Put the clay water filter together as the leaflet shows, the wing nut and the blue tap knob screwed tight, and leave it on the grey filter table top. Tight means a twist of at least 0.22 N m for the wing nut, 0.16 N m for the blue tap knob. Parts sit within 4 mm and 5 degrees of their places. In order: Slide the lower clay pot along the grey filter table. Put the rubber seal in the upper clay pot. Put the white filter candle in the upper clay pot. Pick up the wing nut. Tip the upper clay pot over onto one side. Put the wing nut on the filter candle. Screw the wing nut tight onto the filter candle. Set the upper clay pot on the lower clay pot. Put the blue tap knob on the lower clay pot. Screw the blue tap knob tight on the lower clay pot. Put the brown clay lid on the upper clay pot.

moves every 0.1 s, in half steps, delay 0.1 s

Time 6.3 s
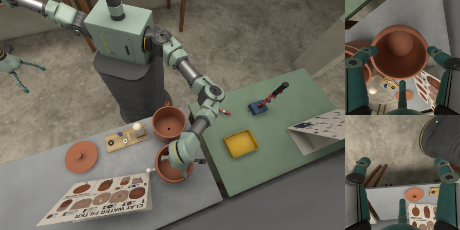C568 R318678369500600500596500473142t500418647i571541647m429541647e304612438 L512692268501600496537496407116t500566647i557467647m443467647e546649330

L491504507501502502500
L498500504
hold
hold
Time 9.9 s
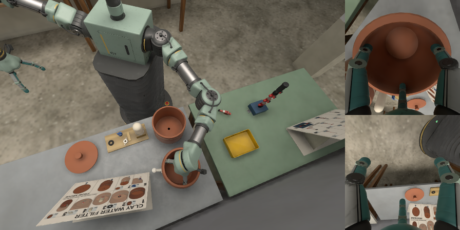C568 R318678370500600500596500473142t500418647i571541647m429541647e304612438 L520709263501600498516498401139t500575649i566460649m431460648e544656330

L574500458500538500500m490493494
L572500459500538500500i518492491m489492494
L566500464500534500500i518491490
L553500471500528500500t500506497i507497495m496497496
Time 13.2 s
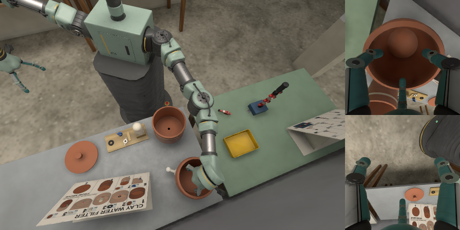C568 R318678369500600500596500474142t500418647i571541647m429541647e304612439 L538702251500600499481499402093t500554647i546473646m452473647e534647323

L498468504t500495500i491505500m510506500
Lt500493500i496503500m504502500
Lt500490500i497502500m505502500
Lt500497499i496503499m505503499
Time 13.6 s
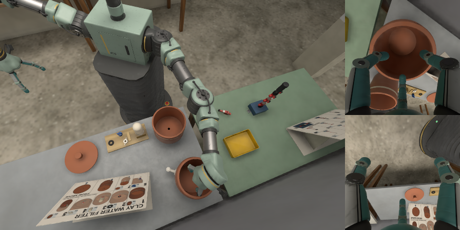C568 R318678369500600500596500473142t500418647i571541647m429541647e304612438 L537695251500600499481499402073t500549647i536479646m463479647e533643323

Lt500486497i480511494m521512494
Lt500497500i499501500m502501500
Lt500486497i487507496m513508496
Lt500502501i510494503m491495502
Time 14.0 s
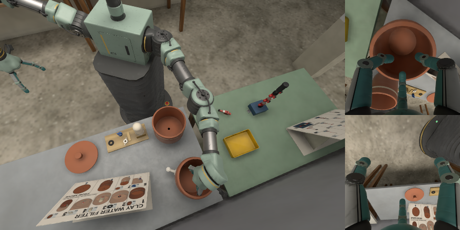C568 R318678369500600500596500473142t500418647i571541647m429541647e304612439 L537695251500600499481499402046t500537645i524486644m476486644e533643323

L501498507t500502501
hold
Lm495497501
Li501499500
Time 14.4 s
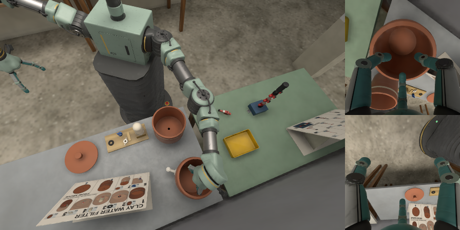C568 R318678369500600500596500473142t500418647i571541647m429541647e304612439 L538696252500600499481499402059t500538647i533481646m468482646e533644323

hold
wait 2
R498500504499500498500
R494502505498498497500
R489506506495496497500
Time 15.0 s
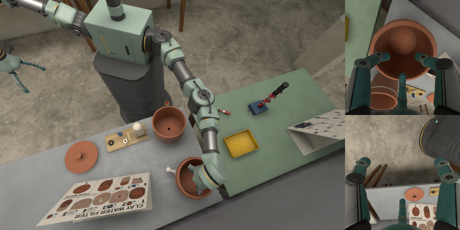C568 R318678369500600500596500474142t500418647i571541647m429541647e304612439 L538696252500600499481499402062t500539647i534480647m467481646e534644323

R485512510492492493500e492522519
R482518509489490493500e490532526
R479524509487488490500e488540530
R478532507483486488500e486554531
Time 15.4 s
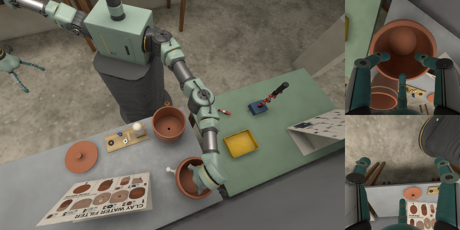C568 R315681370504600495597495478142t500418647i571541647m429541647e302616442 L538696252500600499481499402062t500539647i534480647m467481646e534643323

R481540505482482486500e485564532
R486548501479478486500e485574530
R493556495478474484500e484588525
R502562486474468483500e486598521
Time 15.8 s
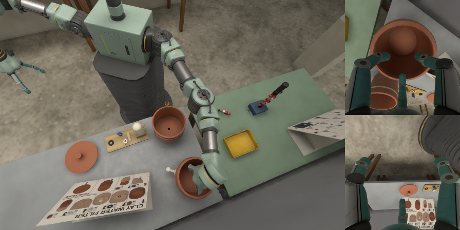C568 R313688370513598486598485490142t500418647i571541647m429541647e300627449 L538696252500600499481499402062t500539647i534480647m467481646e534644323

R513568475471464482500e487608510
R528572461466458483500e489616493
R543576448465452484500e493624478
R562578436465448487500e498630461
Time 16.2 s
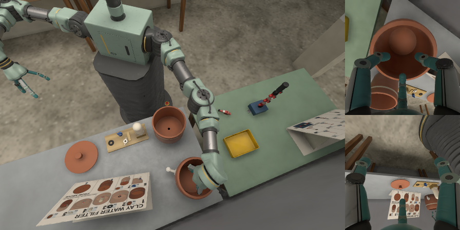C568 R315699364528592474596475515142t500418647i571541647m429541647e298644451 L537695252500600499481499402062t500539647i534480647m467481646e533644323

R580580427466444489500e503632439 L501498504
R597580419469438489500e509626414
R614578416471432492500e516616394
R627570413472428494500e524602375
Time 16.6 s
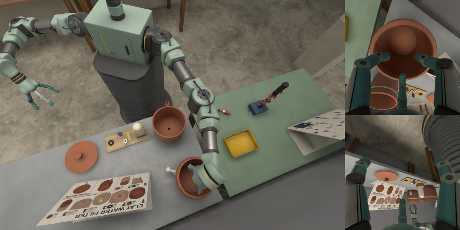C568 R329713352545584469583475550142t500418647i571541647m429541647e298665443 L537695252500600499481499402062t500539647i534480647m467481646e534644323

R642560412473424498500e533586360
R651548414471420502500e540566350
R658538417471416508500e548544341
R659528424470414513500e554520336
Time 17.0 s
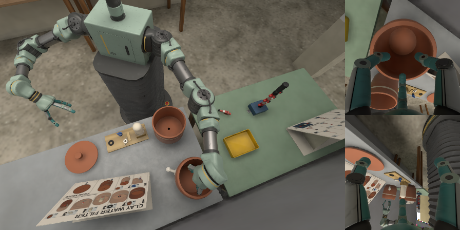C568 R353724337557579480551484584142t500418647i571541647m429541647e302680421 L537695252500600499481499402062t500539647i534480647m467481646e534644323

R654518430470412516500e563502334
R646510439470412521500e568482340
R633504449471412525500e574468348
R618498456471416528500e577448356
